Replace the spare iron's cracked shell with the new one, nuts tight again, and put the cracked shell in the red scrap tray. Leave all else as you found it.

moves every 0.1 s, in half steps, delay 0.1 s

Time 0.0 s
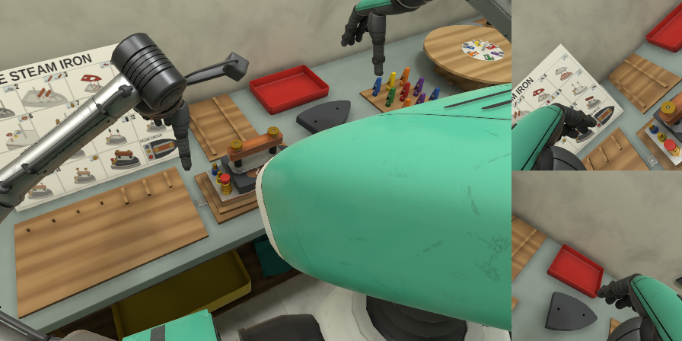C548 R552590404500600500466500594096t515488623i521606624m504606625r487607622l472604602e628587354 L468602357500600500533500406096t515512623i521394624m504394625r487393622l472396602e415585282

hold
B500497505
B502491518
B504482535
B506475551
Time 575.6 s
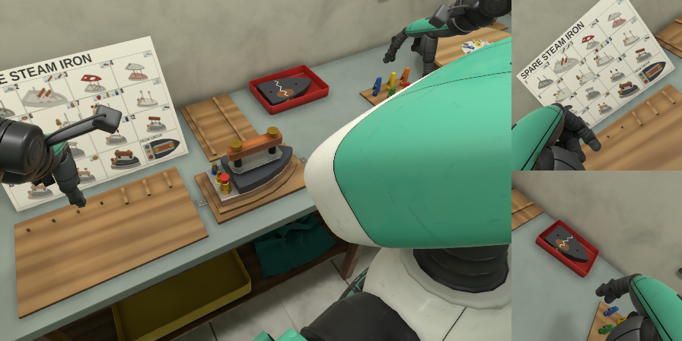C548 R582605413500600500453500588096t515488623i524606624m506606625r490540566l479539559e661589350 L431606334499600500547500412020t515478624i515429625m506456574r490460566l479461560e438585231

hold
hold
hold
hold
hold
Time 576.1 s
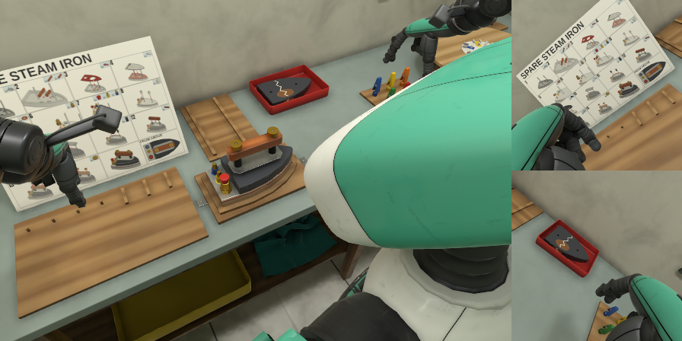C548 R582605413500600500453500588096t515488623i524606624m506606625r490540566l479539559e661589350 L431606334499600500547500412020t515478624i515429625m506456574r490460566l479461560e438585231

done
